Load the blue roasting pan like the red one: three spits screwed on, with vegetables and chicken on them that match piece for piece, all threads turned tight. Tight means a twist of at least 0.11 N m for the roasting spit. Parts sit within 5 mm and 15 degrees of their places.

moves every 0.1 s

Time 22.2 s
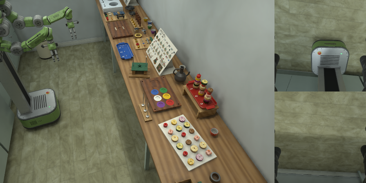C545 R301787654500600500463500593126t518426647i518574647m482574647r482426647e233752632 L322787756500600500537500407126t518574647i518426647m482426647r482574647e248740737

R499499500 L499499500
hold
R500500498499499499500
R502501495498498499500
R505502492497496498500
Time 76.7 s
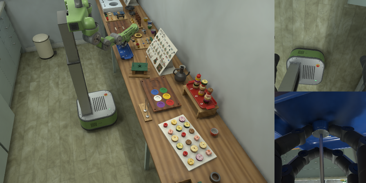C545 R456813739443582500498499400019t519484647i518518647m482506643r482494643e446755675 L342800847500600500593500537126t518574647i518426647m482426647r482574647e361751773

R500498499501538500500e484537463
R500498500501548500500
R500498500500552500500
R500499500500553500500
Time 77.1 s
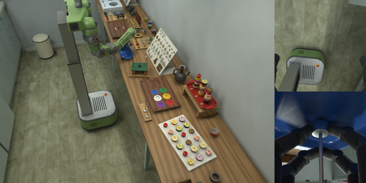C545 R456813740456582535437500422019t519484647i518518647m482506643r482494643e436772658 L342800847500600500593500537126t518574647i518426647m482426647r482574647e361751773

R501499500500553500500
R501499500500553500500
R501499500501553500500
R501499499501553500500
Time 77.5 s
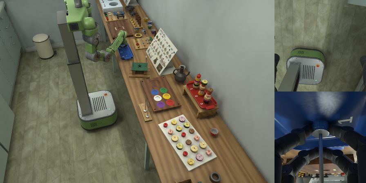C545 R458813741495582556400500491019t519484647i518518647m482506643r482494643e421782643 L342800847500600500593500537126t518574647i518426647m482426647r482574647e361751773

R501499499500553500500
R501499499500553500500
R501499498500553499500
R501499498499553499500
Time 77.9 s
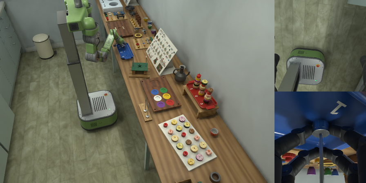C545 R461813740541582540430500572019t519484647i518518647m482506643r482494643e413782643 L342800847500600500593500537126t518574647i518426647m482426647r482574647e361751773

R500499498499554500500
R500499497500554500500
R500499497500554500500
R500498497500551500500
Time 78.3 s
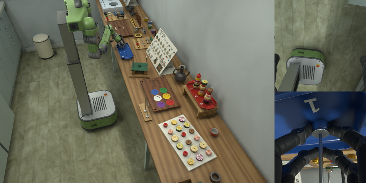C545 R461813738557582498503500600018t519484647i518518646m482506643r482494643e412773661 L342800847500600500593500537126t518574647i518426647m482426647r482574647e361751773

R500498497500542500500
R500498497500531500500t500510496i500487496m500495498r500505498
R500498498500517500500t500504499i500496499m500498500r500502500
Rt500499500i500501500m500501500r500499500
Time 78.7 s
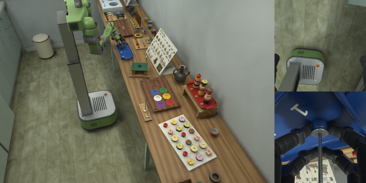C545 R461813737553581477540500592020t519482647i518518647m482507643r482493644e415762675 L342801847500600500593500537126t518574647i518426647m482426647r482574647e361752773

Ri500502500m500501500r500499500
Rt500499500i500502500m500502500r500498500
Rt500499500i500502500m500502500r500497500
Rt500495500i500505500m500508501r500492501
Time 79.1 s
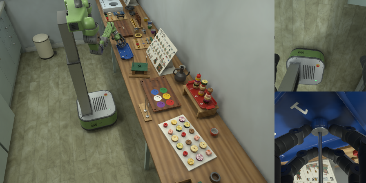C545 R461812737553582477540500592025t519480647i518521647m482509643r482491643e415762675 L342800847500600500593500537126t518574647i518426647m482426647r482574647e361751773

Rt500494499m500511502r500488502
Rt500497499i500502500m500511502r500489502
Rm500508502r500492502
R499499498500498500500m500505501
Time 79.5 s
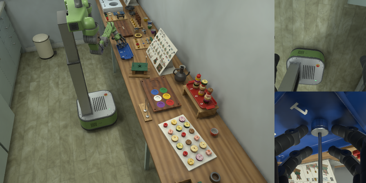C545 R461812737553582477540500592033t519476647i518524647m482521646r482479646e415762675 L342800847500600500593500537126t518574647i518426647m482426647r482574647e361751773

R499499499500489500500m500503501r500497501
R500500500500478500500
R500501500500464501500
R499500500501453501500
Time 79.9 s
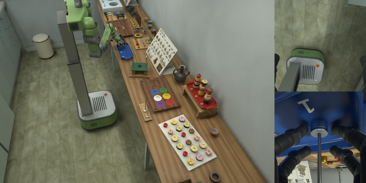C545 R461813739556583501499500600032t519476646i518524647m482523647r482477647e413770665 L342801847500600500593500537126t518574647i518426647m482426647r482574647e361751773

R499499499501448500500
R500499500500447499500
R499499501500447499500
R498499502500447499500
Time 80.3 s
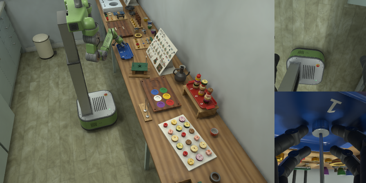C545 R460813740539583541429499570032t519476646i518524647m482523647r482477647e413780645 L342800847500600500593500537126t518574647i518426647m482426647r482574647e361751773

R498500501500447499500
R498500500500447500500
R498500499500447500500
R498499500500447500500
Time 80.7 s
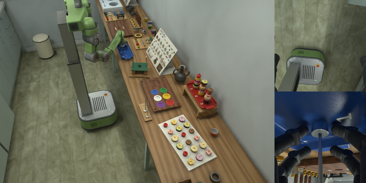C545 R458813741499582557400500499032t519476646i518524647m482523647r482477647e418781641 L342800847500600500593500537126t518574647i518426647m482426647r482574647e361751773

R498499499500446500500
R498499499500446500500
R498499498500447500500
R498499497500447500500
